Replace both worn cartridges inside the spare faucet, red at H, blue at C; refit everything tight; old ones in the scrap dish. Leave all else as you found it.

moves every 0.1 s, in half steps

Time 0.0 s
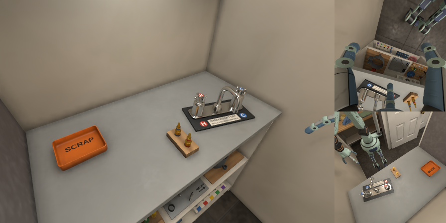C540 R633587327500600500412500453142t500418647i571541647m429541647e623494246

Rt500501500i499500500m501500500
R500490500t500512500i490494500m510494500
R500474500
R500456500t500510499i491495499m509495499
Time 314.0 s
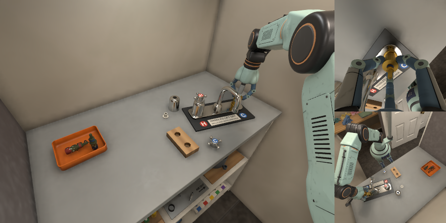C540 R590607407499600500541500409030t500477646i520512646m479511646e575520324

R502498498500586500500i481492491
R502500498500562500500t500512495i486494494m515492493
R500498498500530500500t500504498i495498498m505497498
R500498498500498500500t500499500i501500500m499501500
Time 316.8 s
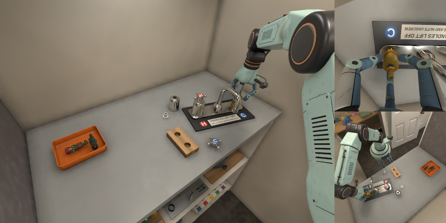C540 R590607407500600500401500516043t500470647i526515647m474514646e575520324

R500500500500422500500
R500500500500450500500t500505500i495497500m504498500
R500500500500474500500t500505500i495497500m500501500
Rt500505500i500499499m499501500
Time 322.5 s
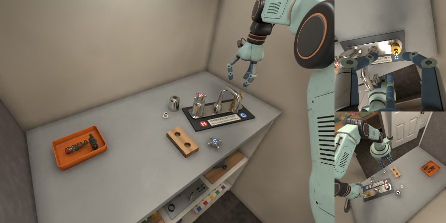C540 R582581407500600500596500472062t500461646i534520647m466519646e572516320

R405470494500408500500
R399488495500396500500
R395500494500390500500
R395508494500390500500
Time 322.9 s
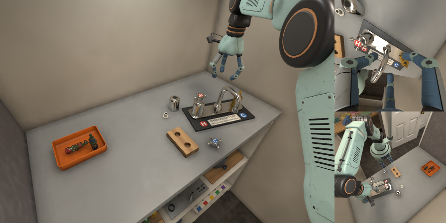C540 R561578405500600500589500545063t500461646i534520647m466520646e564514318

R395512492500390500500
R397520494500388502500
R399524495500390502500
R401530495500396500500
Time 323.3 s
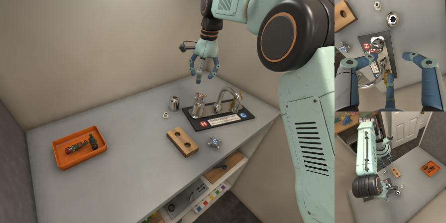C540 R538581404500600500526500597063t500461646i534520647m466520646e555517318

R403534494500404500500
R411540493500420502500
R426546494500438502500
R451540498500456500500
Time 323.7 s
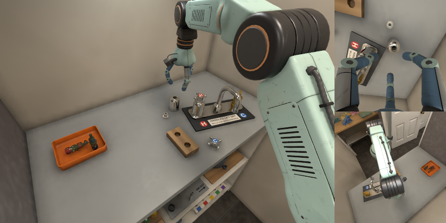C540 R519590402500600500465500594063t500461646i534520647m466520646e547522320

R478530499500474500500
R494518501
R500510500500498502500
hold
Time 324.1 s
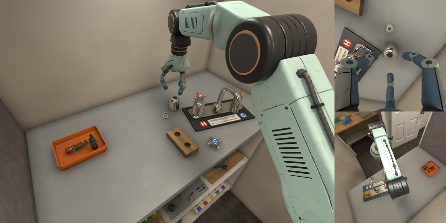C540 R516595402500600500454500589063t500461646i534520647m466520646e545523321

hold
hold
R500516500
R500534498
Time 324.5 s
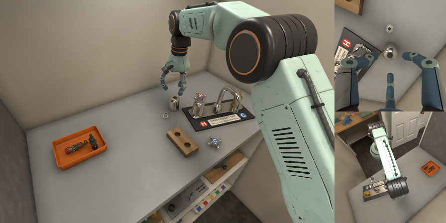C540 R516596402500600500454500589063t500461646i534520647m466520646e545523321

R500544498
R502548500
R500546500
R500540500t500504500i496497500m504498500
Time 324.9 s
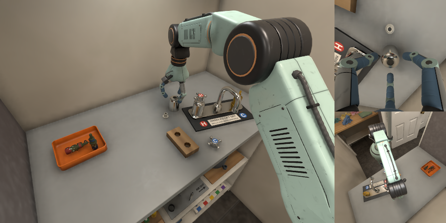C540 R516606402500600500454500589063t500461646i534520647m466520646e545525322

R500528500
R500518500t500504500i496498500
Rt500504500i495498500m504498500
Rt500504500i495498500m503498500
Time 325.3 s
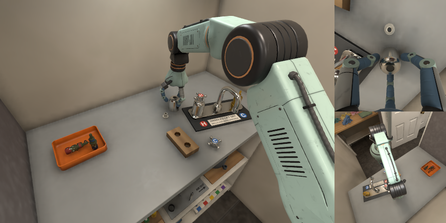C540 R516611402500600500454500589053t500466646i530517647m470517646e545526323

R500500500t500504500i496497500m503498500
Rt500504500i496497500m503498500
Rt500504500i499499500m503498500
Rt500502499i496498498m503498499
Rt500508497i488493495m511494496
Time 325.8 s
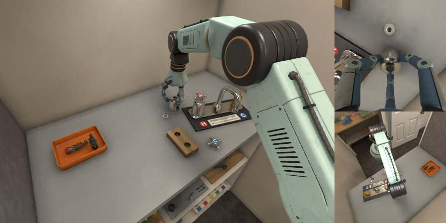C540 R516610402500600500454500589046t500470647i527515647m473516646e545526323

Rt500514494i480489491m519489492
Rt500516494i479488491m520489491
Ri480489491
R500496500
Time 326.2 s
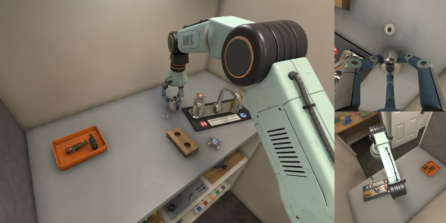C540 R516611402500600500454500589043t500471646i525514646m474515646e545526323

R500478500502498498500
R502456500502492498500
R508430500500480500500
R520412500500468500500
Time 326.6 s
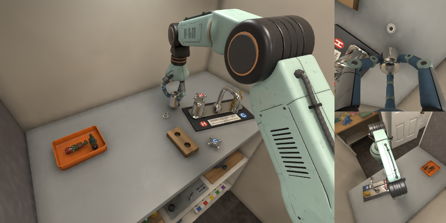C540 R517601402500600501448500585043t500471646i525514646m474515646e545523321

R536408502500452500500
R554410503500438500500
R571422505498426500500
R583436505498420500500
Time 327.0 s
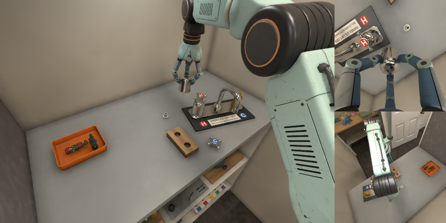C540 R528583403500600500416500554043t500471646i525514646m474515646e551518319

R593452505500416500500
R599462507500414500500
R601474507500414498500
R605484508500414498500
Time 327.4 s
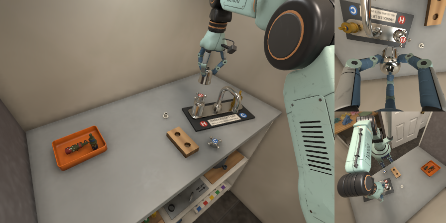C540 R549574404499600500400499494043t500471646i525514646m474515646e560515318

R607492506500414498500
R607498506500414500500
R605508506500418500500
R603516508502424498500
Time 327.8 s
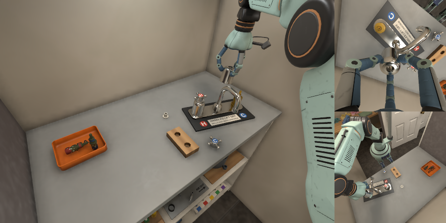C540 R572574406499600500423499436043t500471646i525514646m474515646e569515319

R594524508502438498500
R581532505500452498500
R551532503500466498500
R522526501500480500500
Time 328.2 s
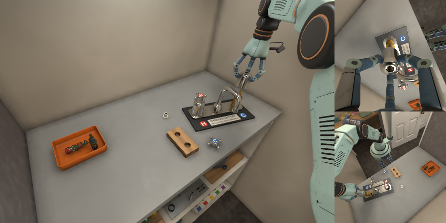C540 R589580407499600500452500412043t500471646i525514646m474515646e575516321

R506516499500492500500
R502510500
R498504502500500498500
R498502500
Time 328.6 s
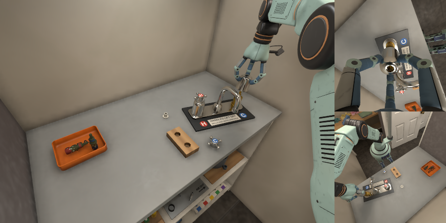C540 R590582407500600500456500410043t500471646i525514646m474515646e576517321

hold
hold
hold
R500518502
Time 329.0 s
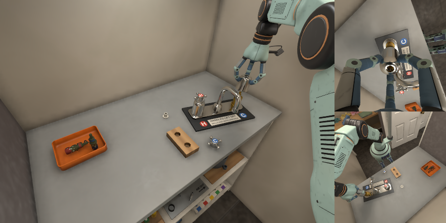C540 R590583407500600500456500410043t500471646i525514646m474515646e575516321

R500536502
R500548500
R500554500i481489492m521490491
R500556500
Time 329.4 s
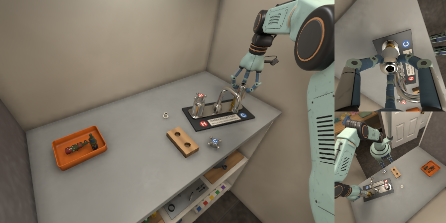C540 R590594407500600500456500410043t500471646i525514646m474515646e575518322

R500554500
R500544500
R500532500
R500524500
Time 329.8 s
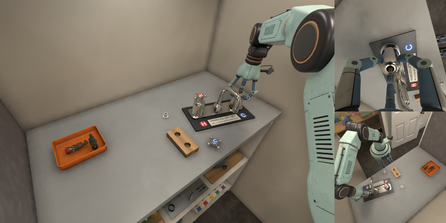C540 R590603407500600500456500410043t500471646i526514646m474516646e575519323

R500516500
R500508500
hold
hold
R500502500500522500500t500514495i479489491m520489491
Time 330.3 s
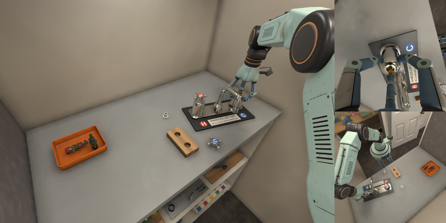C540 R590604407500600500456500410043t500471646i525514646m474516646e575520324

R500502500500548500500
R502504500500576500500
R502504500500600502500
R500502500500610502500
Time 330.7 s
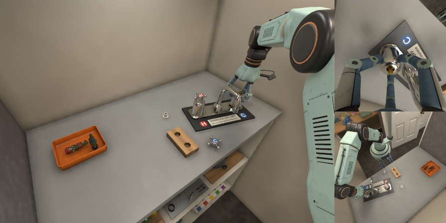C540 R590604407500600500417500445043t500472646i526514646m474516646e575520324

R500502500500612500500
R500504502500612500500i479490491m519488491
R502504502500612500500
R502502502500612500500
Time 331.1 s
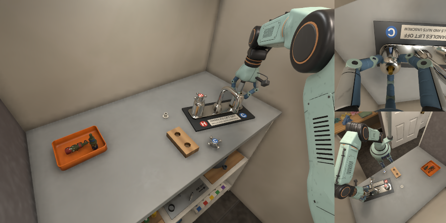C540 R590604407500600500403500524043t500472646i526515646m475516646e575519324

R502502502500612500500
R502504502500612500500
R502504502500612500500
R502502502500612500500
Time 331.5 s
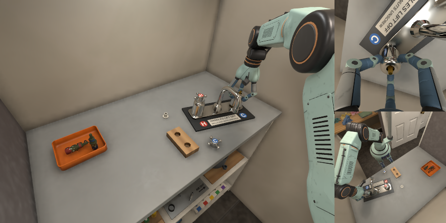C540 R589604407500600500452500588043t500471646i526514646m475516646e575520324

R502502502500612500500
R502504502500612500500
R504504501500612500500
R504502501500612500500
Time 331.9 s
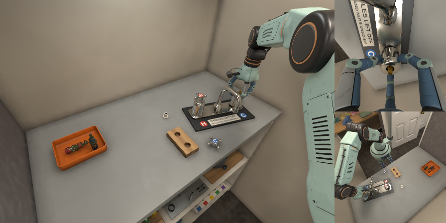C540 R589604407500600500533500595043t500471646i526514646m475515645e575520324

R504502501500612500500i478492491
R502504500500612500500
R502504500500612500500
R504502501500612500500
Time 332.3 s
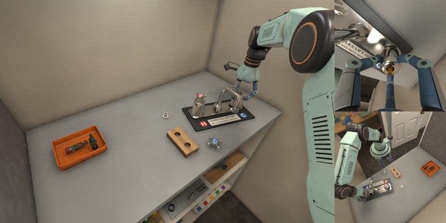C540 R589605407500600500592500540043t500471646i525515646m474515645e575520324

R504502501500612500500
R502502500498612500500
R502502500498612500500
R502504500500612500500
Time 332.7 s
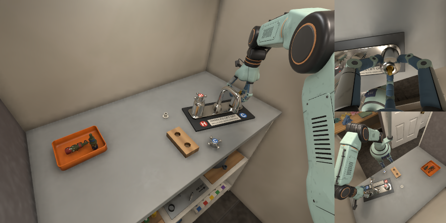C540 R590605407500600500591500459043t500471646i525515646m474515646e575520324

R502502498500612500500
R502502498500612500500i480490492
R502504500498606500500
R500502500498586500500
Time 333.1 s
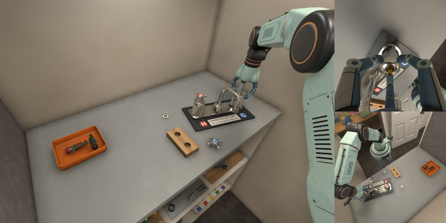C540 R590605407500600500533500406043t500471646i524515646m473515646e575520324

R500502500500562500500t500511496i485493494m516492494
R500504500500530500500t500504499i495497499m505497499
R500502500500498500500t500499500i501500500m499500500
R500502500500452500500t500497500i502501500m497501500
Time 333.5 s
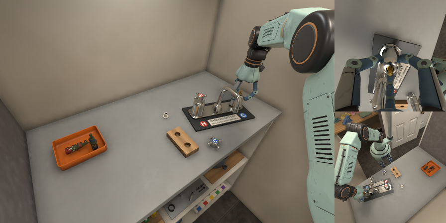C540 R590605407500600500508500400045t500470646i525515646m472515646e575520324

R500504500500412500500t500496500i503501500
R500502500500394500500i502501500
R500500500500390500500
R500500500500390500500t500499500i502501500m500501500
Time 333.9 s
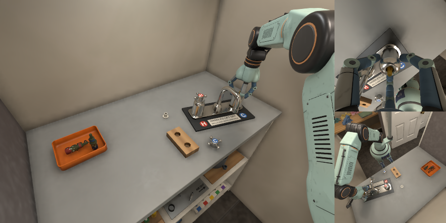C540 R590605407500600500572500431051t500466646i528517646m470516646e575520324

R500500500500390500500t500499500i502501500
R500498500500392500500i502501500m499501500
R500498500500392500500t500499500
R500500500500390500500
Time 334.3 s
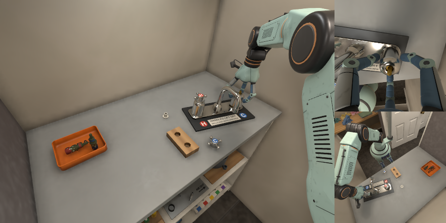C540 R590605407500600500600500506053t500465646i530518646m470517646e575520324

R500500500500390500500i501500500m500501500
R500500500500392500500
R500500500500390500500
R500500500500388500500
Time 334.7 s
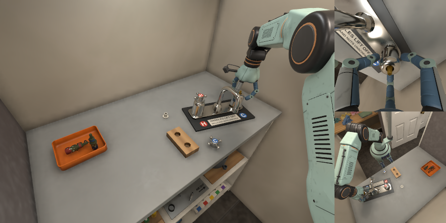C540 R590605407500600500563500578054t500465646i531518646m470518646e575520324

R500500500500392500500
R500500500500392500500
R500500500500390500500
R500500500500392500500
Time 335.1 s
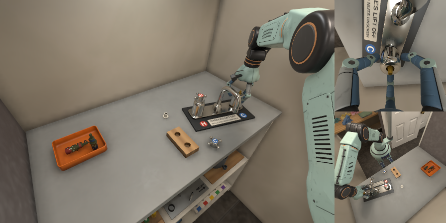C540 R590605407500600500487500599054t500465646i531518646m470518646e575520324

R500500500500390500500
R500500500500390500500
R500500500500392500500
R500500500500392500500
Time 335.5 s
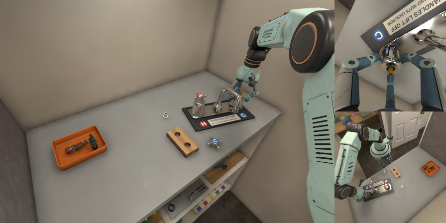C540 R590605407500600500418500558054t500465646i531518646m470518646e575520324

R500500500500394500500t500504500i496498500m503498500
R500500500500420500500
R500500500500448500500i496498500
R500500500500474500500t500504501i496498500m503498501
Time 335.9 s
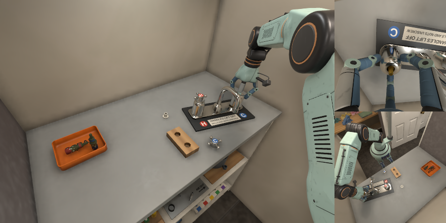C540 R590605407500600500400500500048t500469646i528517647m472516646e575520324

Ri501500500m503498501
Rt500501500
Rt500503498i494496498m504497498
R500502500500504500500t500510496i485491495m512493495
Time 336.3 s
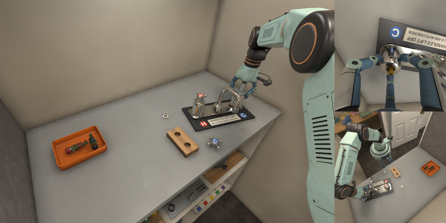C540 R590605407500600500400500497045t500470646i527516646m474515647e575520324

R500502500500522500500t500516494i479487491m519489491
R500500500500546500500t500516494i479488491m520488491
R500500500500572500500
R500500500500594500500
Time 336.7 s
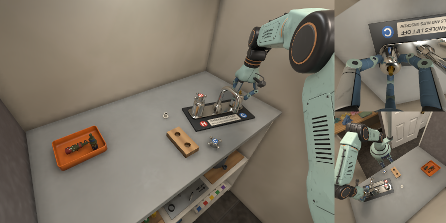C540 R590605407500600500407500538043t500471646i527515646m475515646e575520324

R500500500500602500500
R500500500500604500500m518489491
R500500500500606500500
R500500500500604500500
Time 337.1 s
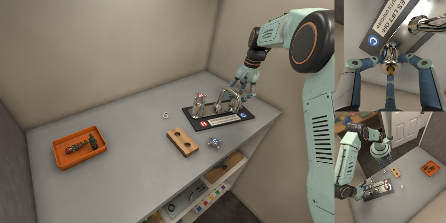C540 R590605407500600500461500592043t500471646i527515646m475515646e575520324

R500500502500602500500
R500500502500604500500
R502500502500604500500
R502500502500604500500
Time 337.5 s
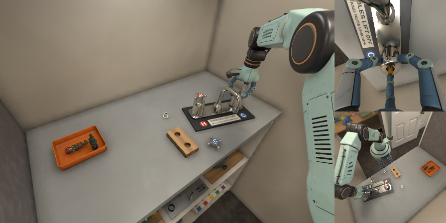C540 R590605407500600500537500593043t500471646i526515646m475514646e575520324

R502500502500604500500
R502500502500604500500
R502500502500606500500
R502500502500606498500
